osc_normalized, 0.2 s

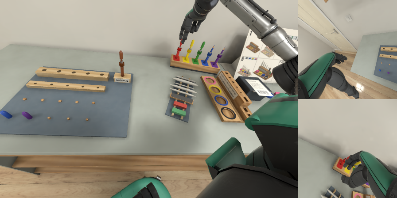R 550 -506 1001, 3 2 -100, 77 -64 1, 23, tips 15 28 124, 24 66 126, 6 66 125, -10 40 64, -22 39 58. L 485 287 1290, 0 0 -100, -95 -30 0, 96, tips 15 12 123, 21 -106 124, 4 -106 125, -13 -107 122, -28 -104 102. Base. Head -32 39. Camera 163 -46 1214, 50 -42 -76, -52 -84 11

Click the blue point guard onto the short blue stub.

[0.013, 0.299, 0.007, -0.004, 0.007, 0.129, 0.51, 0.000, 0.000, 0.000, 0.000, 0.000, 0.000, 0.000, 0.000, 0.000, 0.002, 0.000, 0.010, 0.000, 0.000, 0.000, 0.000, 0.000, 0.000, 0.000, 0.000, 0.000, -1.00, 0.000, 0.000, 0.000, 0.000, 0.000, 0.000, 0.000, 0.000, 0.000, 0.000, 0.000, 0.000, 0.000, 0.000, 0.000, 0.000, 0.000, 0.000, 0.000, 0.000]
